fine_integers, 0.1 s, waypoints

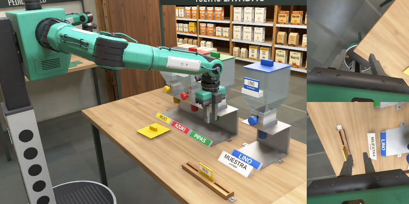R 474 -715 221, 0 1 -100, 100 -2 0, 27. L 424 359 361, 0 1 -100, 46 -89 -1, 60. Base. Camera -245 -1495 710, 48 80 -36, 84 -54 -8
47434,-71529,22136,-22378,-22009,-136,2714,42424,35862,36116,-30472,-7348,-64,5968,0,0,0

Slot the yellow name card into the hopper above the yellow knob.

39911,-76846,11384,-22250,-22064,-127,2714,42427,35888,36108,-30460,-7488,-48,5968,19,1,1
